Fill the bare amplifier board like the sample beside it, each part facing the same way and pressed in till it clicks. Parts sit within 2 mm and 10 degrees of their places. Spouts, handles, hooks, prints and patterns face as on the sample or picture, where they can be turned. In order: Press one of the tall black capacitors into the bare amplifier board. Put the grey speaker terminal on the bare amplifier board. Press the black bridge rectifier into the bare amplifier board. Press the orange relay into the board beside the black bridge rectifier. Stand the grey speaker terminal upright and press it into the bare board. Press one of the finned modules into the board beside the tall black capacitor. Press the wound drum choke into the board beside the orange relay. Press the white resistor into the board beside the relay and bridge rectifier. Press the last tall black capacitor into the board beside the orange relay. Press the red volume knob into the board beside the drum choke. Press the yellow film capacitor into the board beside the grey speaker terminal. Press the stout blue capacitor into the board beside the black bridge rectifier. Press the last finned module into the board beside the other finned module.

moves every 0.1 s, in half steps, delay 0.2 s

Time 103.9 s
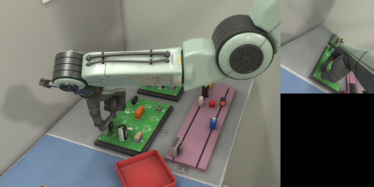C534 R468630416500600500543499590024t520526649i520584650m508554576r486552568e543562379

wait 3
Rt501519496i503481495
R503502499t501523494i503477493
R503506499t502525494i504475493
R502508501
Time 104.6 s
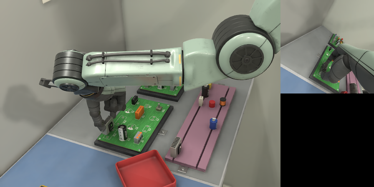C534 R468631416500600500543500590023t520527649i520584650m508554576r486552568e543562379

R500508500
R500508500
R500508500
R500512500
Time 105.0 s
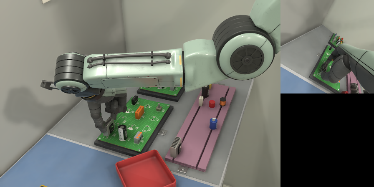C534 R468632416500600500544500590023t520527649i521583650m508554576r486552568e543562379

R500516500
R503518499
R505520499
R505522499
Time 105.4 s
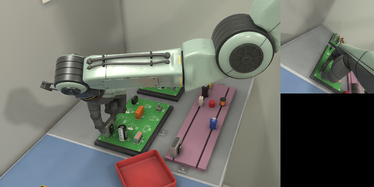C534 R468633417500600501544500590023t520527649i520583650m508554576r486552568e543562379

hold
R503520499
hold
hold
